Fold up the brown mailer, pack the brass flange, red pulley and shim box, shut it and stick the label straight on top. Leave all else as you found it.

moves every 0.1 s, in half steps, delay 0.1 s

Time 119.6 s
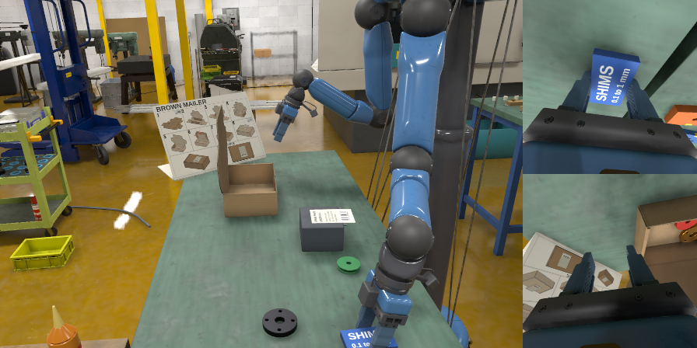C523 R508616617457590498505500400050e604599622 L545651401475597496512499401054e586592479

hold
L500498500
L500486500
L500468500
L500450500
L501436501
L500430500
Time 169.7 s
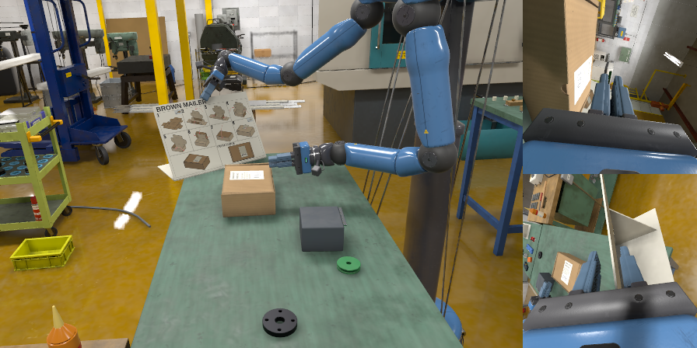C523 R435589666460562432452549573032e527565668 L500618562400509497491400500008e613596508

R501498501500500500467
hold
hold
hold
hold
hold
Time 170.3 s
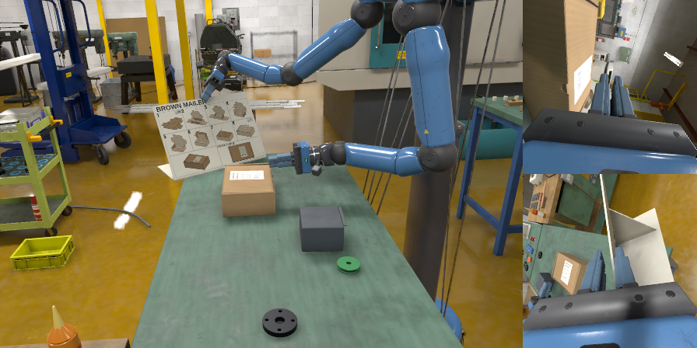C523 R435589666460562432452549573007e527565668 L500618562400509497491400500008e613596508

hold
hold
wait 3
R500492500497502497500
R500484500494504495500
R500478500491504495500
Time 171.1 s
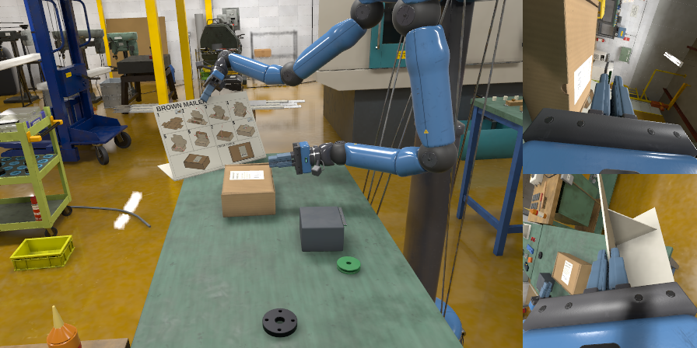C523 R435588666460561432454551573007e527565668 L500618562400509497491400500008e613596508

R501476499491502495500
R503458500493502496500
R503438500
R500428500
R500428497
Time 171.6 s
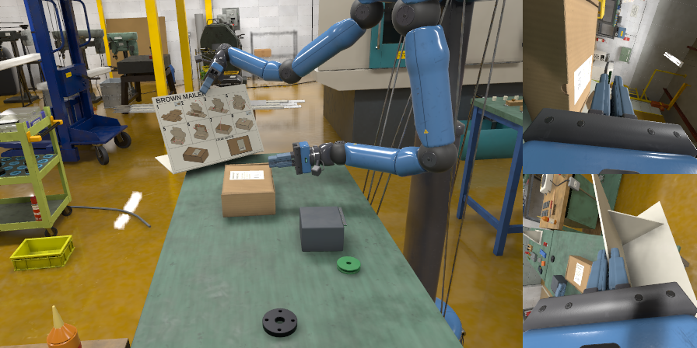C523 R435577667460559430457556571007e525561670 L500618562400509497491400500008e613596508

R501428499
R501432499
R501460501
R500486500
hold
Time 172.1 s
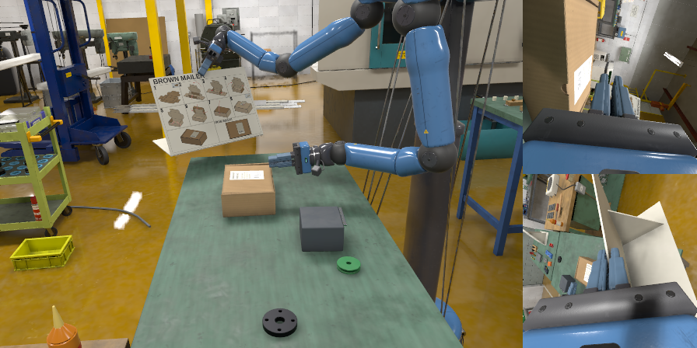C523 R435563666461559430457556571007e523557671 L500618562400509497491400500008e613596508

hold
hold
R503498500
B499499501
B496496502
B492492505
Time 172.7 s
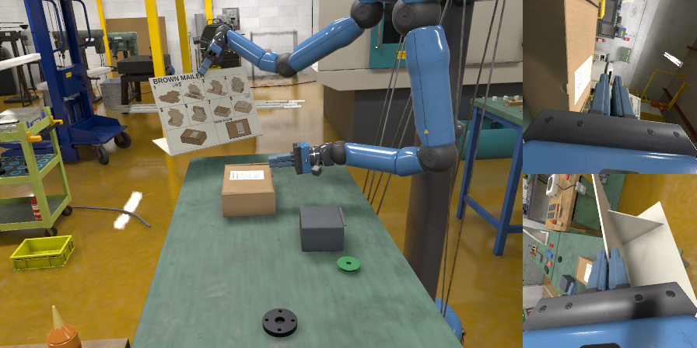C523 R435563666461559430457556571007e523557672 L501618562400509496491400500008e614596508

B487489508
B482485511
B477481513
B474478516
B471475518
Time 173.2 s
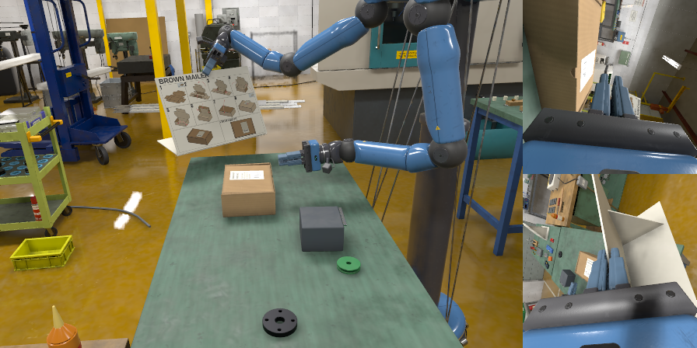C523 R441563668464559428454556569007e529557677 L512618567401509492491400499008e627596518

B468472520
B465470522
B464469523
B462467524
B461466524
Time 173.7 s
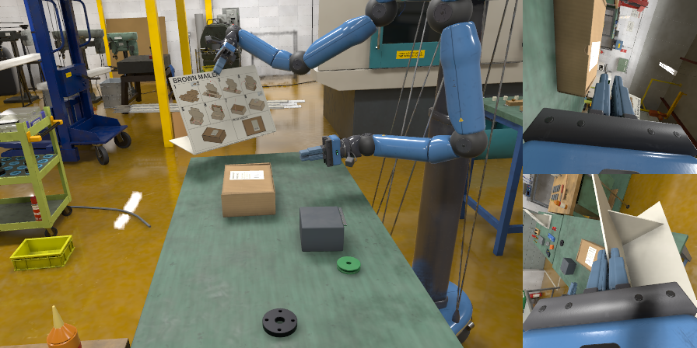C523 R452563671470559425448556565007e539557688 L531618577402509483492400499008e650596538

B460465525
B460465525
B461466524
B462467523
B463468523
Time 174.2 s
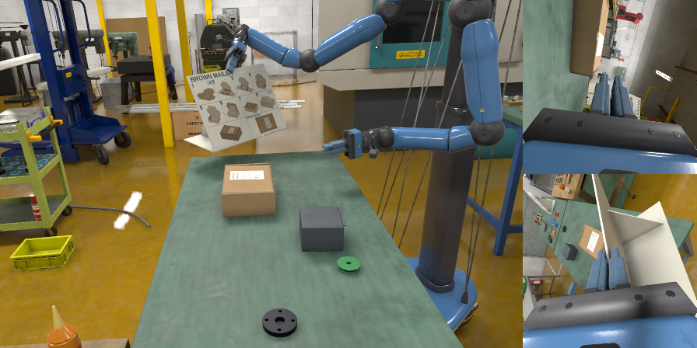C523 R465563679476559423443556560007e551557701 L551618590403509475491400498008e674596560

B467464529
B470458535
B472457535
B473470520
B477481512
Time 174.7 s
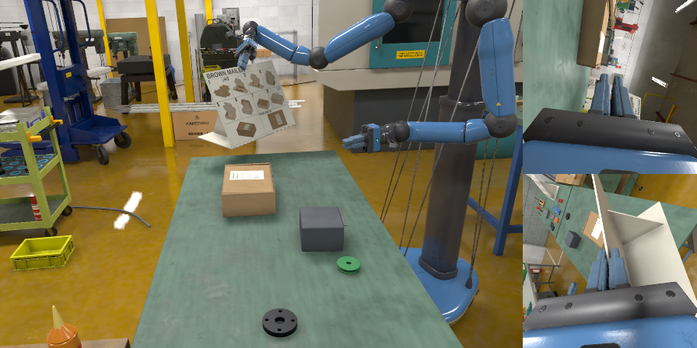C523 R476561680482559421438555555007e555557709 L568617600406508468493400497008e689596579

B481487509
B486493507
B490498505
B495501502
hold
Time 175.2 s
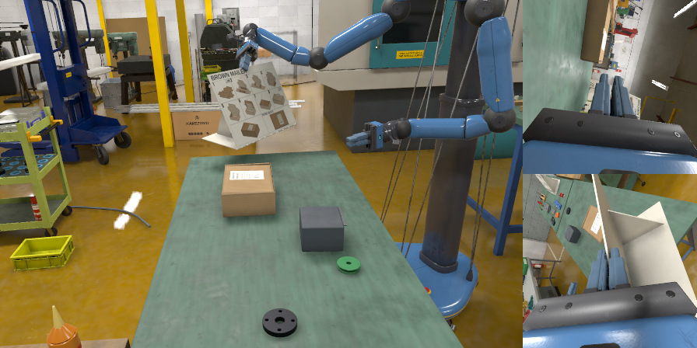C523 R479562682485559421436555553007e559557716 L574618605407508465492400497008e698596590

hold
hold
hold
hold
hold
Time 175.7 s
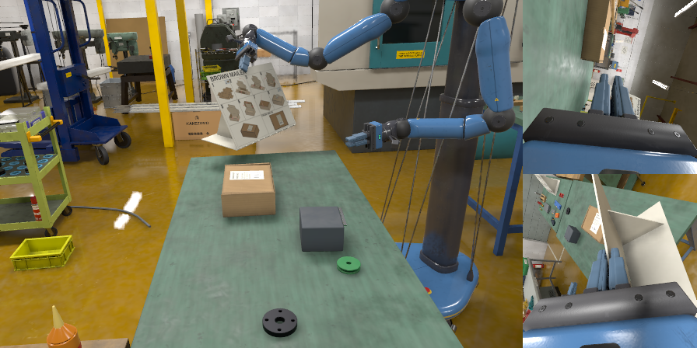C523 R477563683485559421437556553007e559557716 L572619606407509465492400497008e697596590

hold
hold
hold
R514500470499490499500
R534498434499480499500
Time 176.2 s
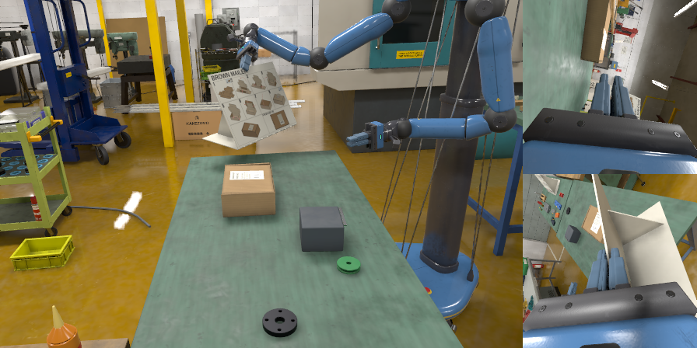C523 R479563681488559420435556552007e559557715 L573618606407509465492400497008e697596590

R544496415499476499500
R548494411499476499500
R549496406498476496500
R549498403498476496500
R552498398497474497500
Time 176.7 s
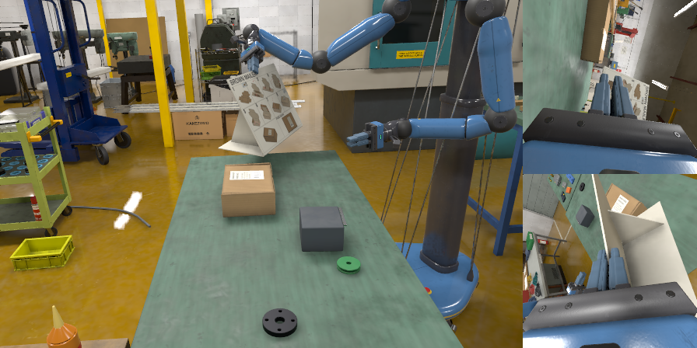C523 R491563655507559419426558535007e560560702 L573618605407509465492400497008e697596590

R554498392497476497500
R558498385499476499500
R561496379499476499500
R562496378500476497500
R561496379498476496500
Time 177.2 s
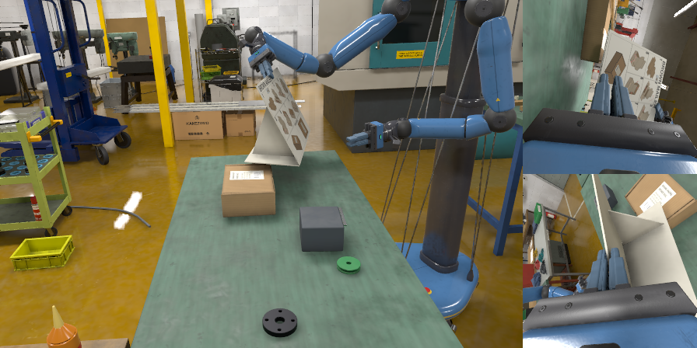C523 R505563627525558422421559519007e562561689 L573618605407509465492400497008e697596590

R557496383498476496500
R553498391499478499500
R552504398499482499500
R546516409499486499500
R530544441
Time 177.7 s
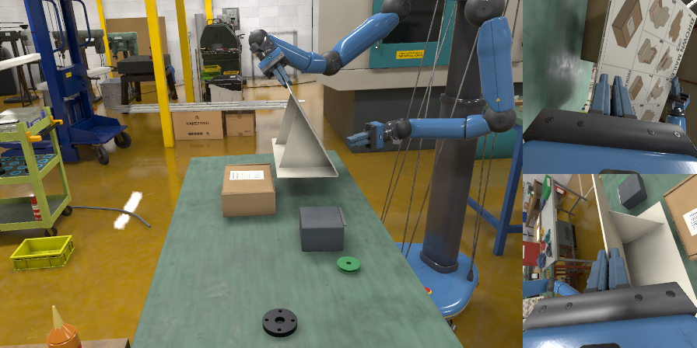C523 R520564596541557429420560502007e564557671 L573618605407509465492400497008e697596590

R515570473
R503584494
R499580501
R499562504
R501544501
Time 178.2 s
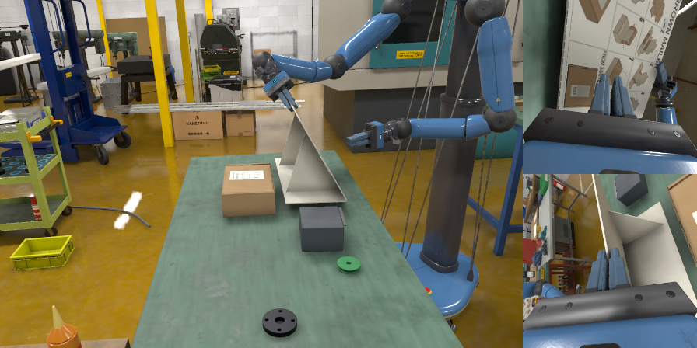C523 R523585590543556429420560500007e569561667 L573618605407509465492400497008e697596590

R501526501501500499500
R503516500501500499527
R500506500
hold
hold
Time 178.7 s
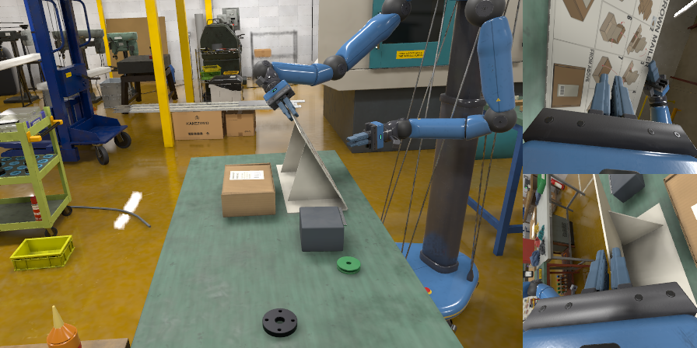C523 R523589589543557430420560500025e569561667 L573618605407509465492400497008e697596590

hold
hold
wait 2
R499496504
R488482522500498506500
R477466539499496510500
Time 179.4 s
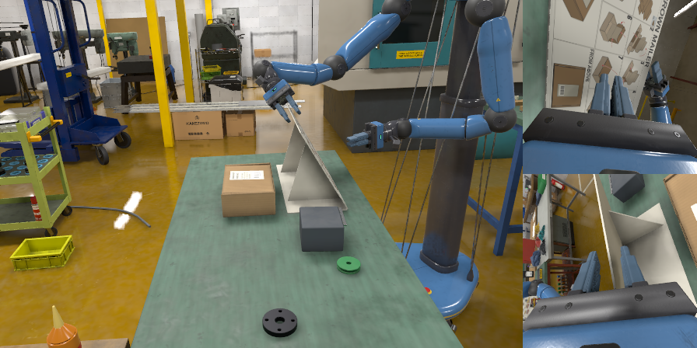C523 R522587591542557430419559500034e568561668 L573618605407509465492400497008e697596590

R473454543499494510500
R476448538499494510500
R484440523499496510500
R490440510499496510500
R497460503
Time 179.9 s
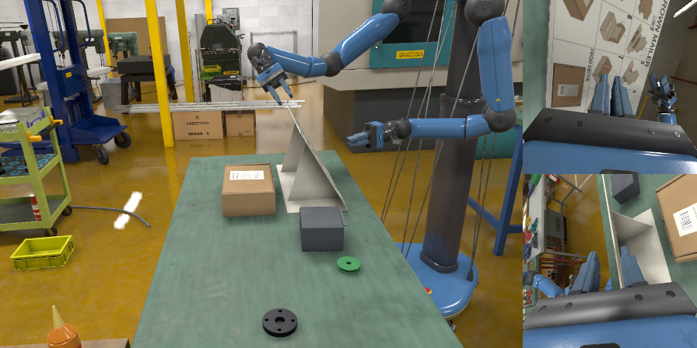C523 R516573600539561431414551496034e564557671 L573618605407509465492400497008e697596590

hold
R500498500
hold
hold
hold
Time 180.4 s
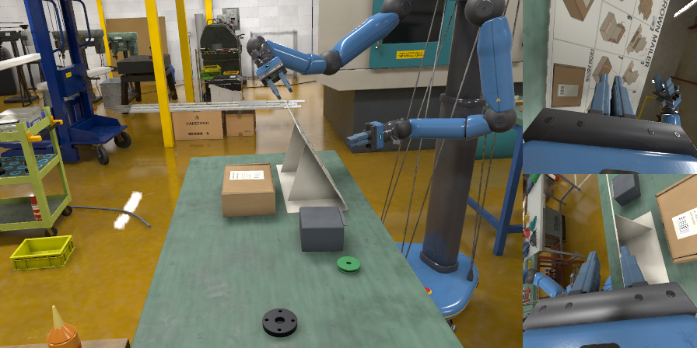C523 R516571600539561431414551495034e564556671 L573618605407509465492400497008e697596590

R503500500
R504498501
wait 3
L500500500500500500540
L500500500500500500540
L500500500500500500540
L500498500500500500540
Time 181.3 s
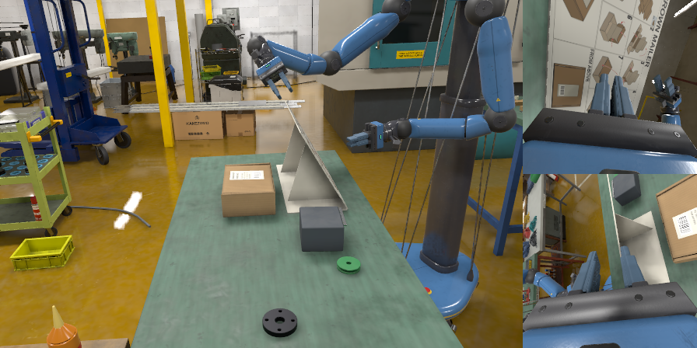C523 R516571600539561431414551495034e564556671 L573618605407509465492400497008e697596590

L500498500500500500540
L501500501500500500526
hold
hold
hold
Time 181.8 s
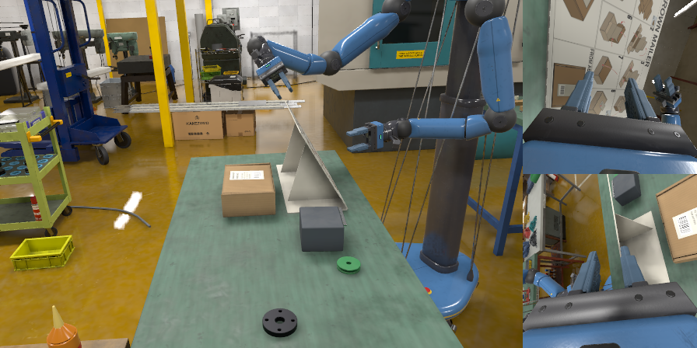C523 R516571600539561431414551495034e564556671 L573618605407509465492400497050e697596590

hold
hold
hold
hold
hold
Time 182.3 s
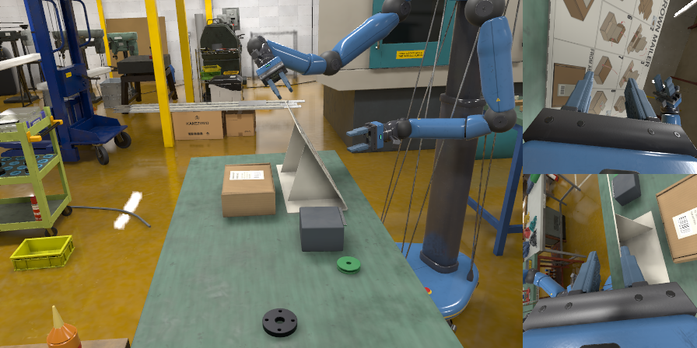C523 R516571600539561431414551495034e564556671 L573618605407509465492400497050e697596590

hold
hold
hold
hold
hold
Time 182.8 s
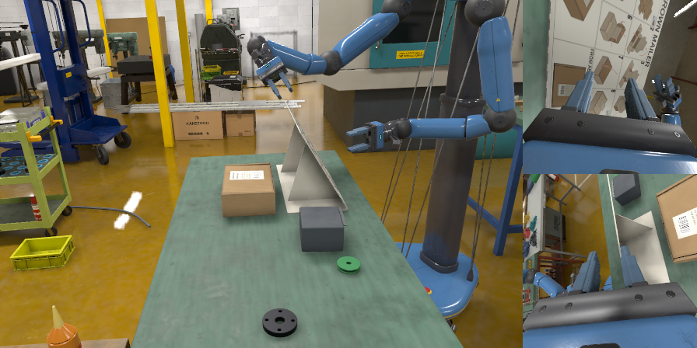C523 R516571600539561431414551495034e564556671 L573618605407509465492400497050e697596590

done
